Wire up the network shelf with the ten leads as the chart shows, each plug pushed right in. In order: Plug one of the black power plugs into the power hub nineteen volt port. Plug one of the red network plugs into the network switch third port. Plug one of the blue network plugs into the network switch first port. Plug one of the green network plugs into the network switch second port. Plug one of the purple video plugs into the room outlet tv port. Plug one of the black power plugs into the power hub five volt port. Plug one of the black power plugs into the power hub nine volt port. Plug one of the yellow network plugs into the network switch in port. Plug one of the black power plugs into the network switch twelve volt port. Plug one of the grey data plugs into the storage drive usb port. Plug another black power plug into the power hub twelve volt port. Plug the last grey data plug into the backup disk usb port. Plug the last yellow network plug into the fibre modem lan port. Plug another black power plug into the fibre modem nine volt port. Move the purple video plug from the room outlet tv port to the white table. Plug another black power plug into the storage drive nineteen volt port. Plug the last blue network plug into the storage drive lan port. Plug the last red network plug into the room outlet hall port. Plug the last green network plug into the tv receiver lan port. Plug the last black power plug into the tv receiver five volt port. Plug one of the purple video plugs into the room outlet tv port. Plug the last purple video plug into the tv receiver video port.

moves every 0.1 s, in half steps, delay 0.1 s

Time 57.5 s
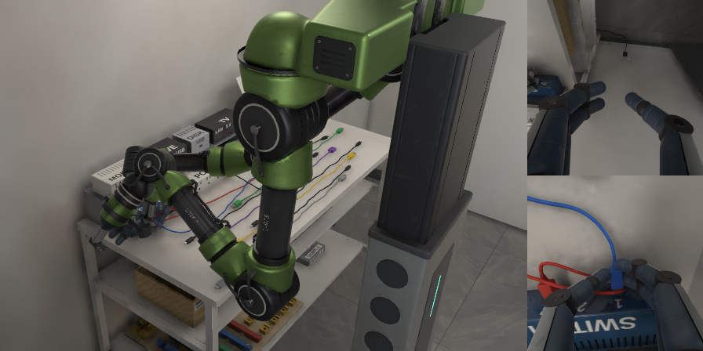C531 R433738579494600500441497419008t500487644i512509646m488514646e509661554 L420698503465590525442500419024t500521645i512480647m488480647e509689457

R484498515
R482498516
R480496518
R477496519
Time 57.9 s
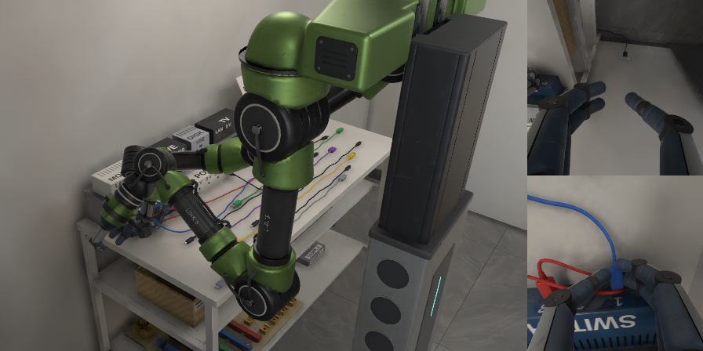C531 R432738580495600500442497419008t500487644i512509646m488514646e507658555 L420698503465590525442500419024t500521645i512480647m488480647e509689458

R500502502500500500500
R500498500502500502500
R502500500
hold
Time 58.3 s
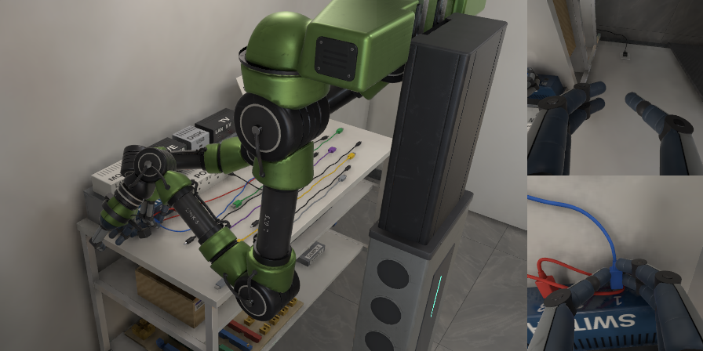C531 R432738580495600500442497419008t500487644i512509646m488514646e507659555 L420698504465590525442500419024t500521645i512480647m488480647e509689458

hold
hold
R500498502502502502500
R502498500
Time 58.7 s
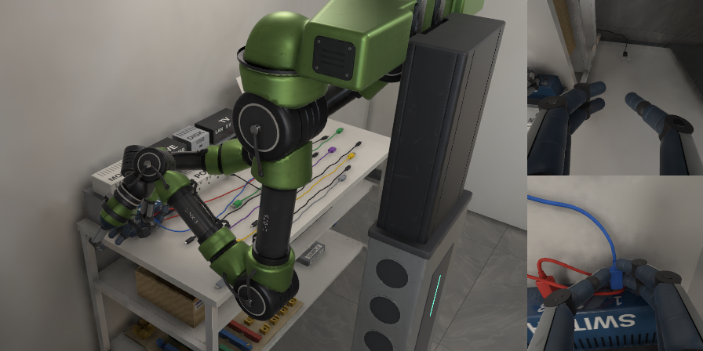C531 R432738580495600500442497419008t500487644i512509646m488514646e508660554 L419698504465590525442500419024t500521645i512480647m488480647e509689458

R507498497
R514498493
R520500486
R524500483
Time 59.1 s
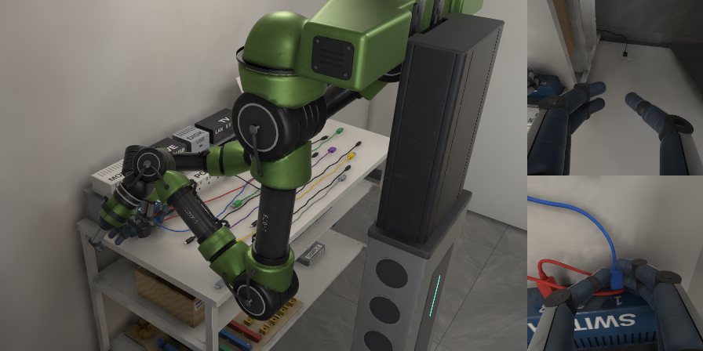C531 R433738579494600500441497419008t500487644i512509646m488514646e510662554 L419698504466590525442500419024t500521645i512480647m488480647e509689457

R527498481
R522498486
R514498491
R509500496
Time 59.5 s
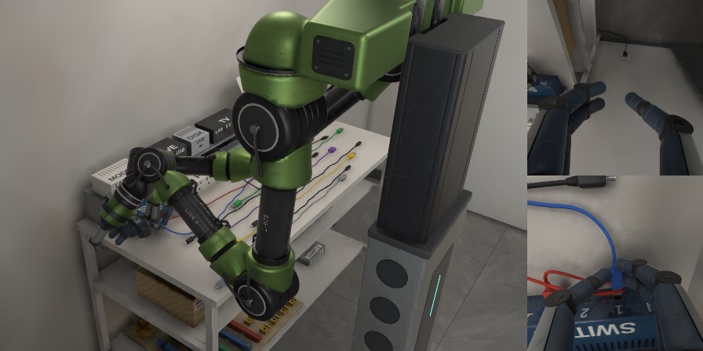C531 R436737577494600500441497419008t500487644i512509646m488514646e514665553 L420698503465590525442500419024t500521645i512480647m488480647e509689457

hold
hold
hold
hold
R502498500503500505500
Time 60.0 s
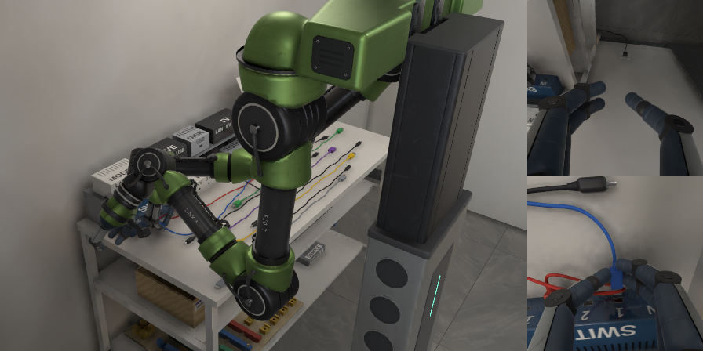C531 R437738576494600500441497419008t500487644i512509646m488514646e515666552 L419698504465590525442500419024t500521645i512480647m488480647e509689457

R500502502509500512500
R497502505513500515500
R494502507509500512500
R492500508
